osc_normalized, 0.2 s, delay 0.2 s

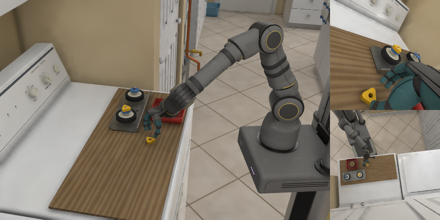R 517 27 54, 12 5 -99, 48 -88 2, 35, tips 13 18 104, 20 66 105, 5 65 105. Camera 571 1026 782, -8 -84 -54, -100 8 2

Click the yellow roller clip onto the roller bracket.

[0.009, -0.002, -0.081, -0.006, 0.017, 0.012, -0.05, 0.000, 0.000, 0.000, 0.000, 0.000, 0.000, 0.000, 0.000, 0.000]
